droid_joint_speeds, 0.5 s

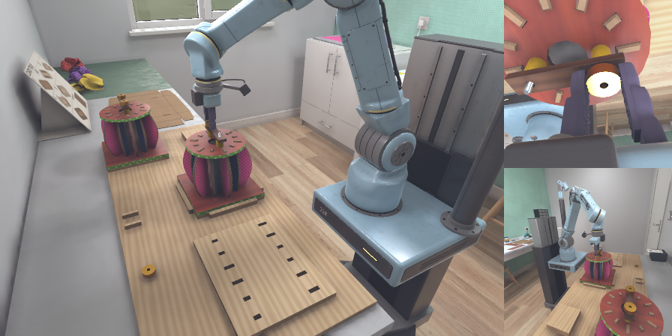R joints 4 21 -37 106 -4 68 -66, 436 -244 214, 0 0 -100, -1 -100 0, 24. Torso joints 446. Base. Camera 677 475 540, -38 -76 -53, -89 45 0

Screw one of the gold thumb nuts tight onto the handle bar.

[-0.35, 0.23, -0.57, -0.08, 0.31, 0.15, 1.76, 0.71, 0.002, 0.000, 0.000, 0.000]
